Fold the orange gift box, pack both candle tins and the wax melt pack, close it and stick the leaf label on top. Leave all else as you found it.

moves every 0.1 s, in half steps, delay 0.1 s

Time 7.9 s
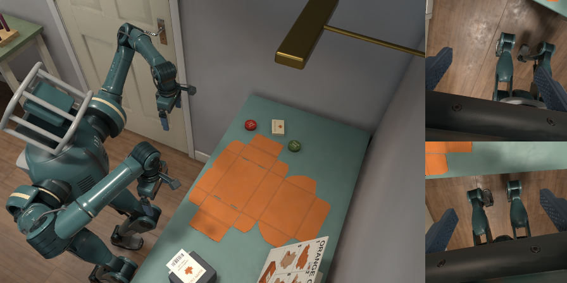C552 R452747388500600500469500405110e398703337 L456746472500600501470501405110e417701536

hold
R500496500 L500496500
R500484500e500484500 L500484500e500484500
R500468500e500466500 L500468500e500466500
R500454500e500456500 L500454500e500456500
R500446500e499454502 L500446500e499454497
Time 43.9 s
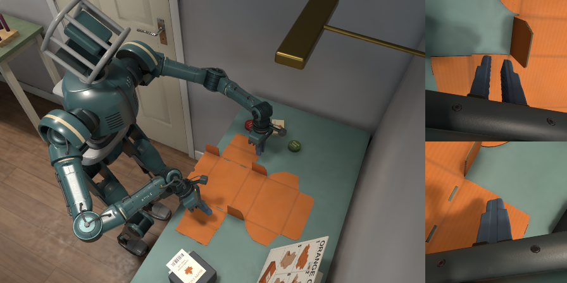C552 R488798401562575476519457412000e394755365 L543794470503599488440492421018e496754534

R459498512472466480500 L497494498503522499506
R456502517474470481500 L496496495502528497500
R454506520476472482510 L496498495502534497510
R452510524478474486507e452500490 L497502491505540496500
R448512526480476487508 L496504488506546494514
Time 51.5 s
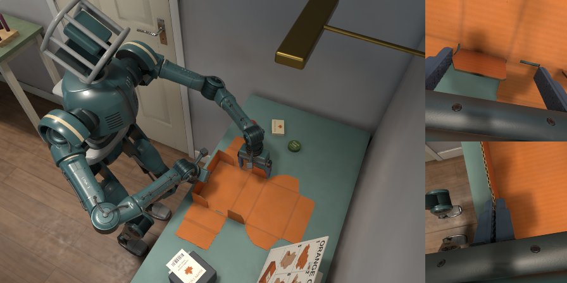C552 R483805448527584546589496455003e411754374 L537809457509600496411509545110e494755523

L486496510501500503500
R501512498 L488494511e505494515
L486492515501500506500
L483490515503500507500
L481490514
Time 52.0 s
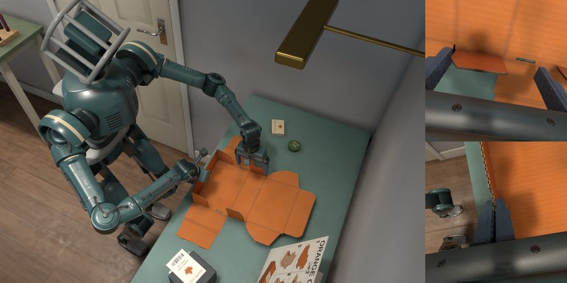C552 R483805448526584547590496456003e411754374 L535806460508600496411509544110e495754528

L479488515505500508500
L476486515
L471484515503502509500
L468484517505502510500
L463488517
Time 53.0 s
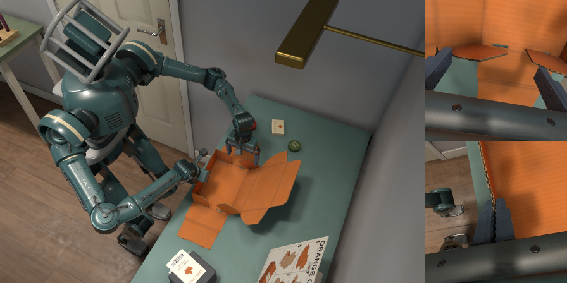C552 R482805448526584548590497457003e411754374 L525799465503600498410503544110e496754534

hold
L483504508503496507500
L471500512503492507500
L466500516503492507500
L466504516503496507497
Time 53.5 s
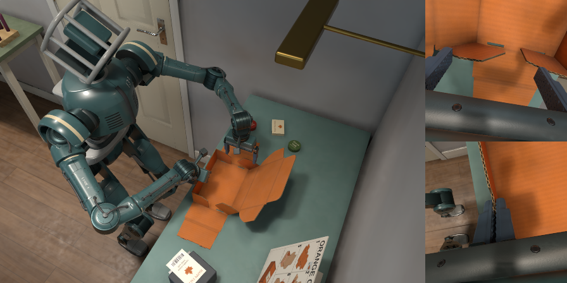C552 R482805448525584548590497457003e411754374 L522798467502600499409503541110e496754537

L475508513
L485510509502500504485
L487512509
L488514507502500504484
L490514508
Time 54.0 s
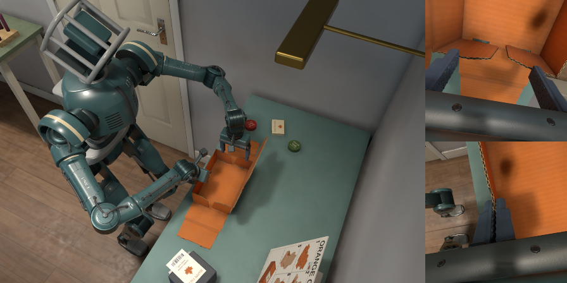C552 R482805448526584548590497457003e411754374 L516798469502600499408502540085e495756540

L491516506502500504490
L494520506
L498522503502500501497
hold
hold
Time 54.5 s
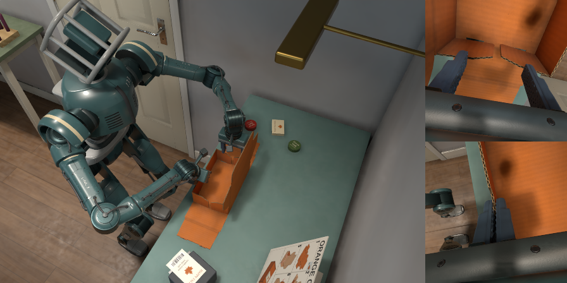C552 R483805448526584548590497457004e411754374 L515799470500600499408501540072e495756540

hold
L499524502
R504512498498506499519 L499526502
hold
hold
hold
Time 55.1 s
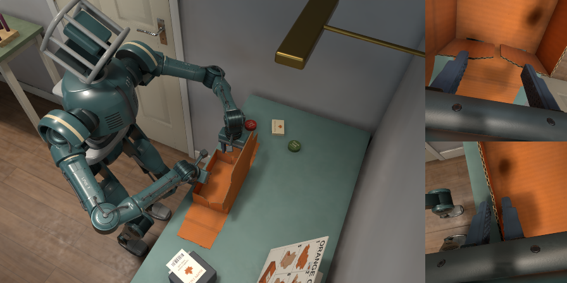C552 R483806448527584547589497455023e411755374 L516799470501600499408501540071e495756540

R502494494
R494462480499502502500
R486432463498508503500e481456471
R483444442497522508500e468456465
R483472427497538515496
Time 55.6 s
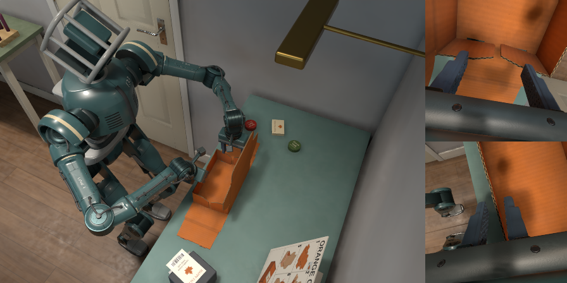C552 R479795438529586541583499444022e407748369 L516799470501600499408501540071e495756540

R482488420498546518500
R483492415495550518497
R484492414495550518500
R485494417495550518497
R486502418495548518500
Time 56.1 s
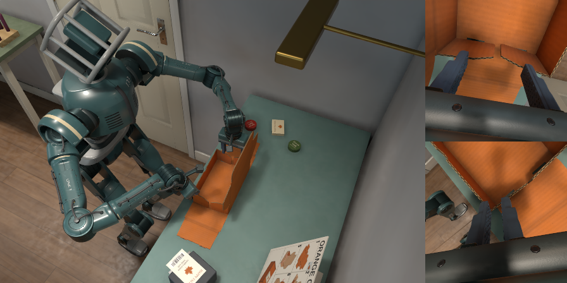C552 R474793418530592525552506415013e396743362 L516799470501600499408501540071e495756540

R490508420495548518497
R494516420497550519500e484488492
R496522421497550519500e492488495
R496526421495550518500
R497528422495550518500
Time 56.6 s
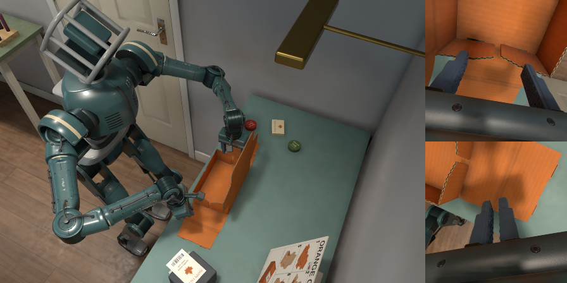C552 R472797394521598507501507400009e392740360 L516799470501600499408501540071e495756540

R496530424495550518500
R497530427495548518491
R497536434495542516500
R498544447496536514500
R499560468497522508500
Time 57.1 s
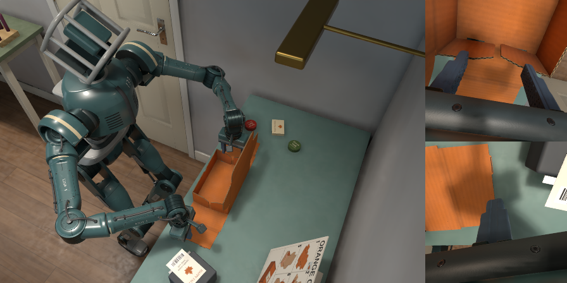C552 R470805378508600498464501407000e394742362 L516799470501600499408501540071e495756540

R501570487498508503500
R500558496
R501536498500500500500e501508503
R502518501e502500501
hold
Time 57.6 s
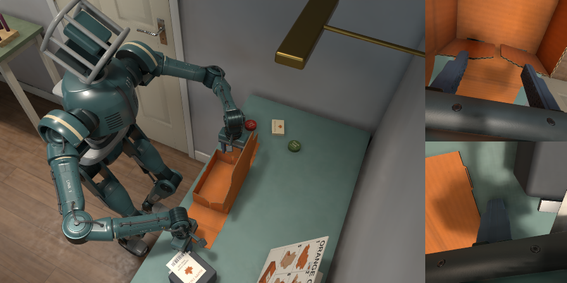C552 R470817376506600497460500408000e395746363 L516799470501600499408501540071e495756540

hold
R506504509
R509502515
R510502518
R508502517
R507502514
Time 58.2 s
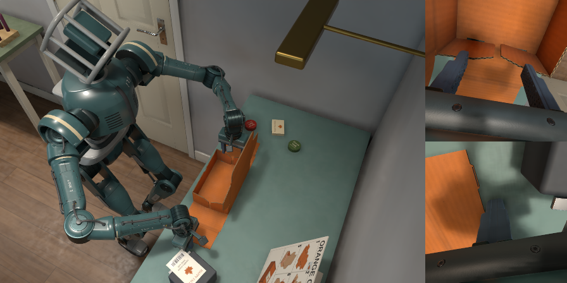C552 R471817379506600497460499408000e397747364 L516799470501600499408501540071e495756540

R507502512
R505502508
hold
R505498508
R505492508
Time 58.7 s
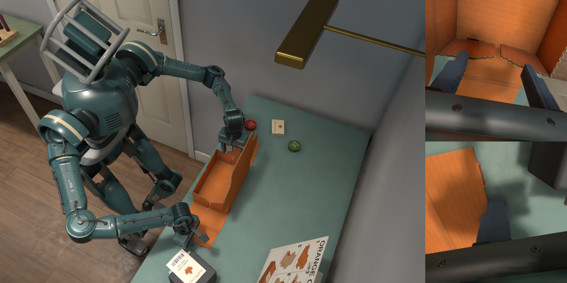C552 R471817380506600496460499408000e397747364 L516799470501600499408501540071e495756540

R505482508
R505476510
R507470514
R510466518
R512462522
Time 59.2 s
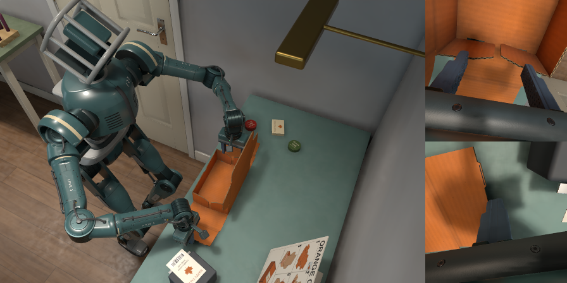C552 R472810381506600496460498409000e398744363 L516799470501600499408501540071e495756540

R515460529
R517460537
R517466537
R507484512506498499500
R495504485508498498500
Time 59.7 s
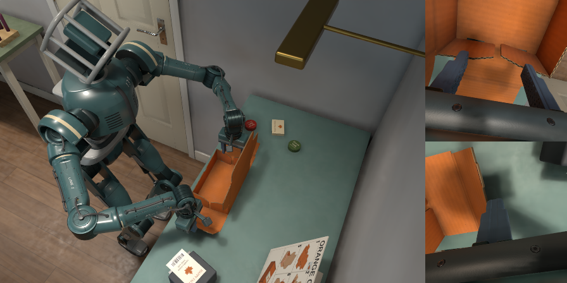C552 R475801387507600497460500408000e400742364 L516799470501600499408501540071e495756540

R489520469507500497500e470502488
R488528466507500497500e472502489
R490536467507498497500
R491544473506498499500
R495550485504500498500
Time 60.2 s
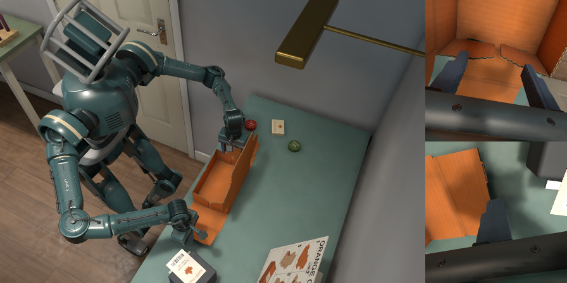C552 R471811379509600504461507408000e394744362 L516799470501600499408501540071e495756540

R500548496504500498500
R506526509507500497500
R512502522513500494500
R514480526528498490500
R512466522541496484500
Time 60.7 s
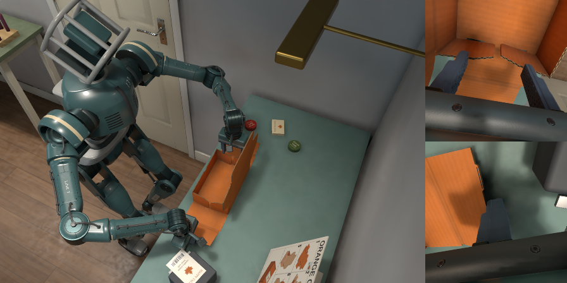C552 R472813382514598516462520410000e392747362 L516799470501600499408501540071e495756540

R515458529537496483500
R516456534525498487500
R518454535513498491500
R516452531
R516454534501500498500e508480498
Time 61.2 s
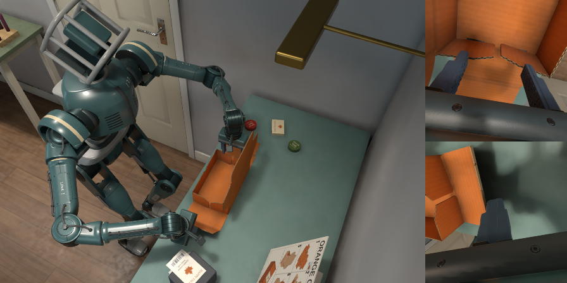C552 R476800391524590535467542415000e389747361 L516799470501600499408501540071e495756540

R517458537499500497500
R517460540499500497500
R519464541499498497500
R520468543499498494500
R521474545499500494510
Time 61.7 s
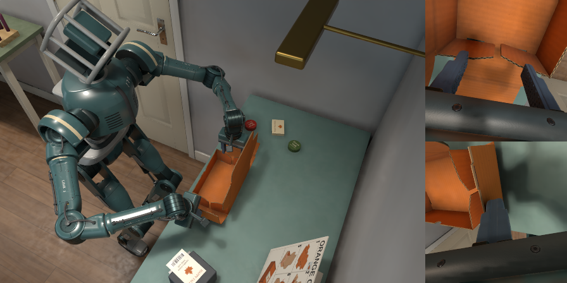C552 R480790400527590534469542415000e393743362 L516799470501600499408501540071e495756540

R519484541498500496509
R517494532499500497521
R513500528499500497500
R514504523499500497525
R513508520499500497500
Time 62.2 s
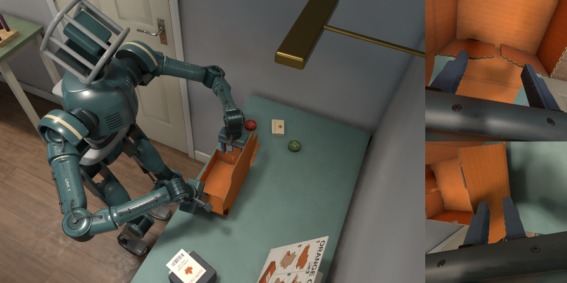C552 R485788409531589533470542414033e398743363 L516799470501600499408501540071e495756540

R511510516499500497522
R509512513
R508514510500500500536
R508516510
R508516510
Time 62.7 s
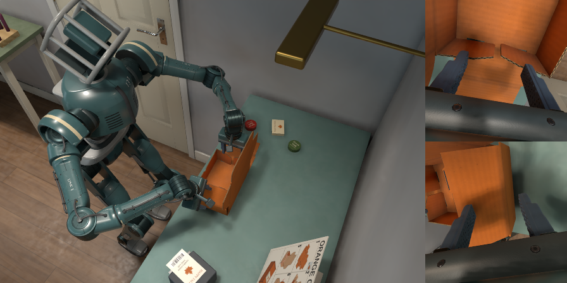C552 R487791413532589532471542414072e400745365 L516799470501600499408501540071e495756540

hold
R503504502
hold
hold
R506514516e513498506 L498518503503500502506
R512528534499500502505 L498514503
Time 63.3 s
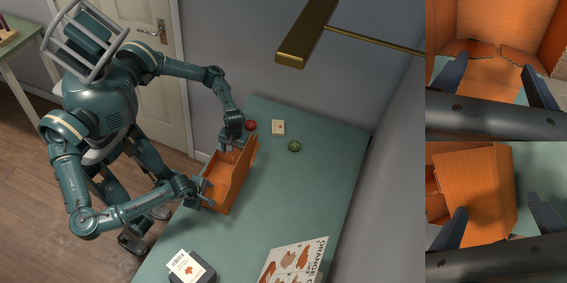C552 R488793416532589532471542414080e402745365 L516799470501600500408501540077e495756540

R512536536 L498514503
R511534531
R510534525500498500495
R508538522499500502485
R504544512486502507500
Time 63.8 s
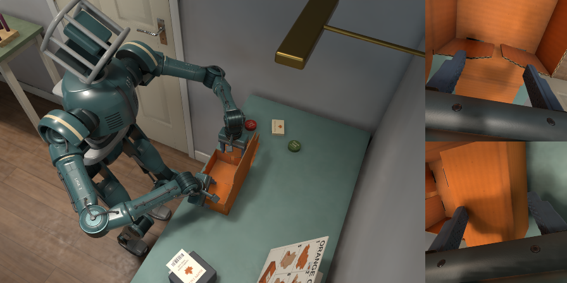C552 R490802423531590531470540413070e407749369 L515798470500600500408501540077e495756540

R499546502472506510491
R497540498466508509500
R497534493463508505489
R499528490463508498500
R504522486463508488486
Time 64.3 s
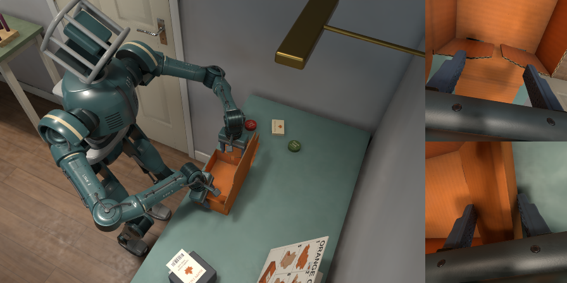C552 R489810421528596501463512408051e415749375 L515798470500600500408500540077e495756540

R517516480466508476500e512496508
R530506476469506466490
R521502478481502474491
R505500484494500487482
R497502486497500493500
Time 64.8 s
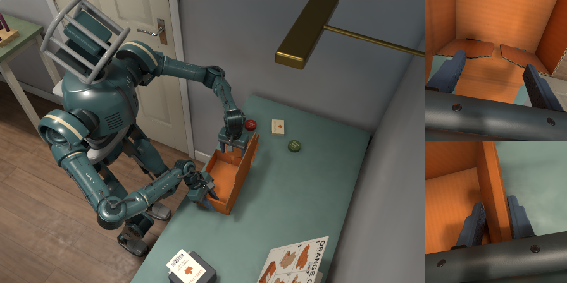C552 R493812417548586480460501408026e416749375 L515798470500600500408500540077e495756540

R497502486497500498490
R498504489497500501490
R499506490497502501490
R498506492497502501490
R500506493498500503492
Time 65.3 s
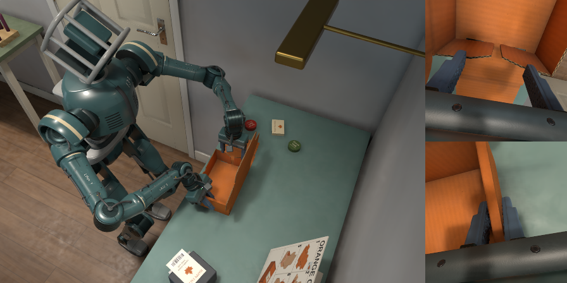C552 R493812415550584480460501408016e414749374 L515798470500600500408500540077e495756540

R500506496498500503492
R500506496499500502494
R501506498499500502495
R501506498499500502495
R503506499500500500495
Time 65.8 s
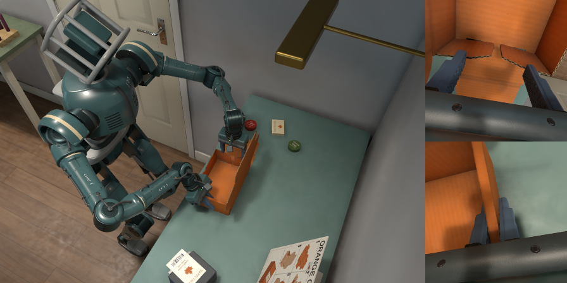C552 R492812415549585478460499408009e415749374 L515798470500600500408500540077e495756540

R502506501502500501500
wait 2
R500514500502500501508
R500524500
R499530502
R497530501
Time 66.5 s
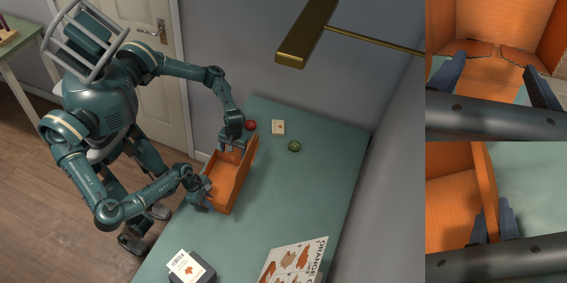C552 R492813415548585478460499408010e415750375 L515798470500600500408500540077e495756540

hold
R497526501
hold
hold
L500492504500498500500
L501470510500494500500
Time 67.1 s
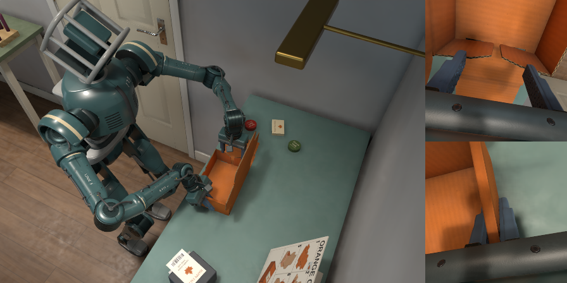C552 R492814415548585479460499408010e415750375 L515798470500600500408500540077e495756540

L505466518498482499500
L506478528500468500486
L505492537500460500500e497494538
L506496539498458499476
L507498540498458499500
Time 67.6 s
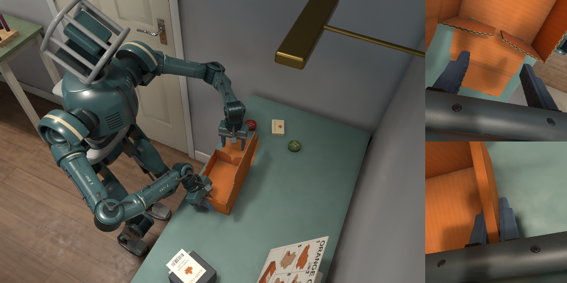C552 R492814415548585479460499408010e415750375 L516792478501600499401501511055e495754548

L508498539497458501480
L513502539497456501500
L516506541498454499485
L518510542498452499500
L520514543497452501491
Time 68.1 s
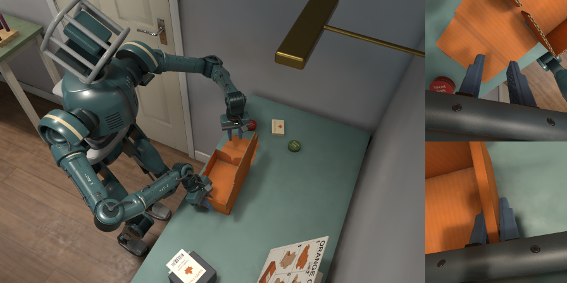C552 R492814415548585479460499408010e415750375 L519792488503600497404502473025e492755559

L524518544497450501500
L529522544500448500495
L530522546498446499500
L530522546498446499497
L529522544497448501500
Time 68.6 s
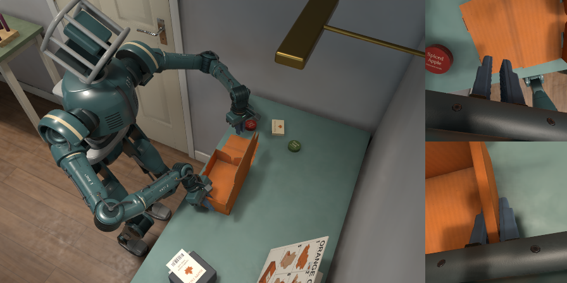C552 R492814415548585479460499408010e415750375 L526798502505600497431501427008e488756568

L527524543497450501500
L524534537498456499500
L519546529498466499492
L512562515500480500500e490510508
L504570505
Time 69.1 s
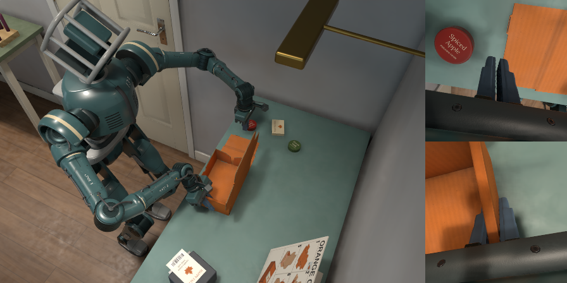C552 R492814415548585479460499408010e415750375 L531806511506600497461500408000e484758572

L501558498
L501538498
L501518498
hold
hold
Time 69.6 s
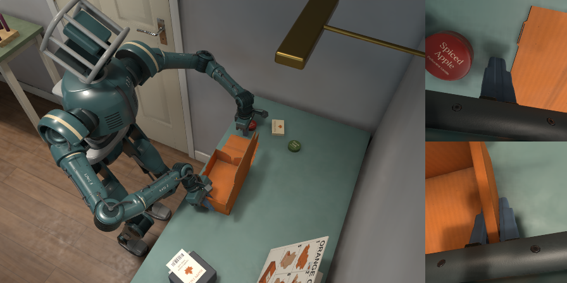C552 R492814415548585479460499408010e415750375 L531816511507600498462500408000e483760572

L500506496
L498502492
L497502486
L495502485
L495502485
L497502486
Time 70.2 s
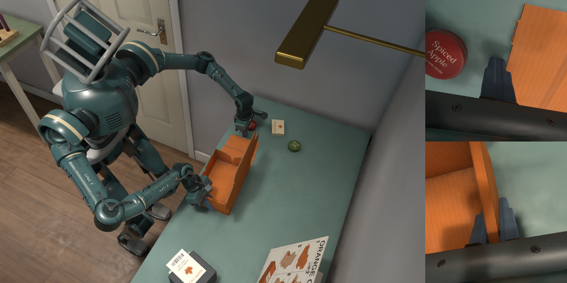C552 R492814415548585479460499408010e415750375 L530816509507600498462501408000e484761571

hold
hold
L500496496
L500490496
L499484494
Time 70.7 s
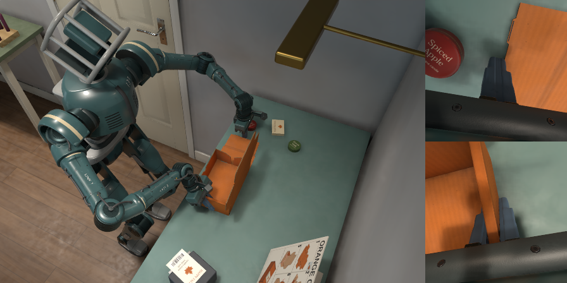C552 R492814415548585479460499408010e415750375 L530814509507600498462501408000e484761570

L500478493
L498472489
L497466486
L494460480
L491458473
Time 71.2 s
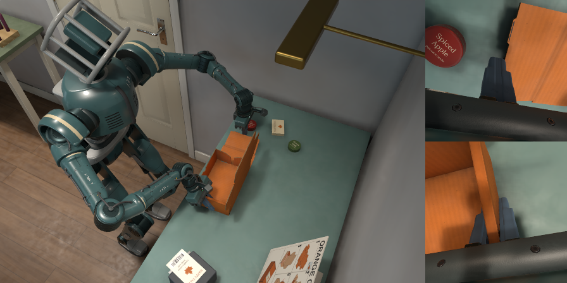C552 R492814415547585479460499408010e415750375 L529806506507600499462501408000e486759569

L488460464
L488468464497500501500
L497486486494500501500
L509504513493502503500
L515520529493500503500
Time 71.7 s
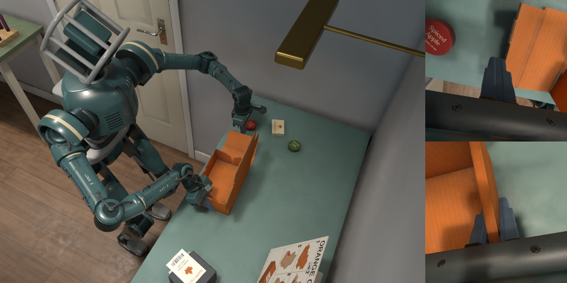C552 R492814415548585479460499408010e415750375 L528801503506600496461498408000e487758568

L516528531493500503500
L512538529493500503500
L511544524493500503500
L509550513
L503548502496500502500
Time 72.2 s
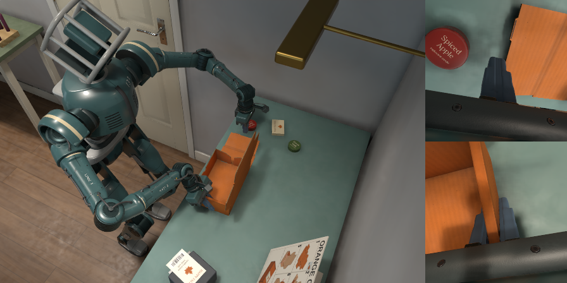C552 R492814415548585479460499408010e415750375 L531811510504599490462492408000e483759573

L496528488492502505500
L492502478487502506500
L490480475472502510500
L490466475460502517500
L486460467462504518500
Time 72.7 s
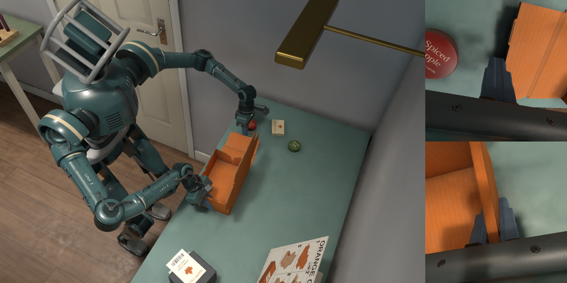C552 R492814415547585478460499408010e415750375 L529808506494594467462467413000e481760576

L485458460472504513500e500494504
L484456461485502505500
L488452466494500498500
L488454466497500498500
L488458464499500497500
